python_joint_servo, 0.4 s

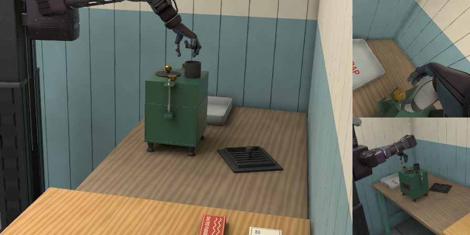R joints 104 23 -112 108 58 -66 90, 520 2 305, 0 0 -100, 99 10 0, 40, tips 13 13 104, 20 65 105, 5 66 105, -8 34 56, -18 33 50. Torso joints 712. Base. Camera 516 -1966 683, -1 95 -30, 100 2 3
arm.servo_j([1.816, 0.407, -1.947, 1.889, 1.019, -1.159, 1.572])
arm.gripper.move(0.040)
arm.move_thumb(0.013, 0.013, 0.104)
arm.move_index(0.020, 0.065, 0.105)
arm.move_middle(0.005, 0.066, 0.105)
arm.move_ring(-0.008, 0.034, 0.056)
arm.move_little(-0.018, 0.033, 0.050)
torso.move(0.712)
base.move(0.000, 0.000, 0.000)

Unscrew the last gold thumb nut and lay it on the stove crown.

arm.servo_j([1.760, 0.403, -1.968, 1.885, 0.949, -1.148, 1.605])
arm.move_ring(-0.009, 0.034, 0.056)
arm.move_little(-0.018, 0.034, 0.049)
